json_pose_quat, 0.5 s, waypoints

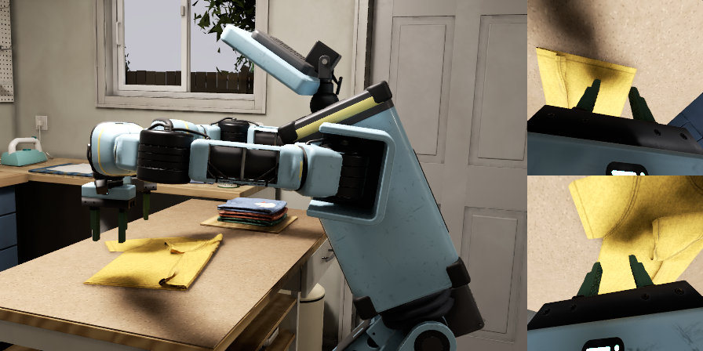R 615 -74 948, 0 0 -100, -83 -56 0, 48. L 580 158 954, 2 0 -100, 100 3 2, 51. Base. Camera 36 1298 1291, 16 -98 -15, -99 -17 3
{"right": {"position": [0.615, -0.074, 0.948], "rotation": [0.000, 0.884, -0.467, -0.001], "gripper": 0.048}, "left": {"position": [0.580, 0.158, 0.954], "rotation": [0.007, 0.695, 0.719, 0.004], "gripper": 0.051}, "base": [0.000, 0.000, 0.000]}

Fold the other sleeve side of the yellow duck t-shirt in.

{"right": {"position": [0.618, -0.073, 0.945], "rotation": [0.002, 0.884, -0.467, -0.003]}, "left": {"position": [0.584, 0.160, 0.952], "rotation": [0.004, 0.695, 0.719, 0.001]}, "base": [0.073, 0.021, 0.000]}
